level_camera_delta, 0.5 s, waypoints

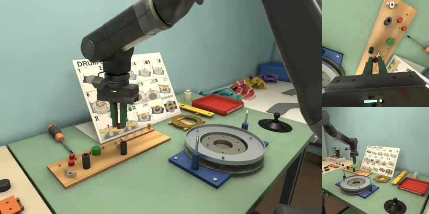R -118 282 621, 0 100 0, -96 0 28, 15. Base. Camera 1239, 1 34 94, 100 -2 0

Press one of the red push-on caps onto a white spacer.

R638493550500435499485 B500500500
